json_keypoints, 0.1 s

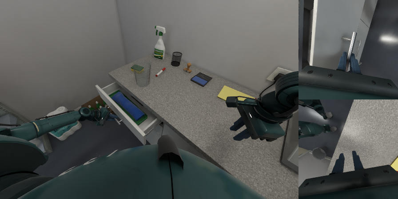R 312 -271 311, 1 0 -100, 100 -2 1, 26. L 470 299 31, 41 -55 -73, -58 46 -67, 12. Base. Head 8 48. Camera 106 11 669, 66 9 -74, 14 -99 0
{"right": {"points": [310.5, -271.3, 430.5, 288.8, -270.3, 310.3, 334.4, -271.1, 310.7]}, "left": {"points": [420.4, 364.8, 117.7, 461.0, 306.3, 19.8, 479.4, 291.8, 41.3]}, "base": [0.0, 0.0, 0.000], "head": [0.139, 0.840]}

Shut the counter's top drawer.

{"right": {"points": [311.4, -271.3, 430.2, 289.6, -270.3, 310.0, 335.2, -271.1, 310.4]}, "left": {"points": [458.6, 335.9, 108.5, 508.7, 270.3, 20.3, 522.8, 259.1, 40.9]}}
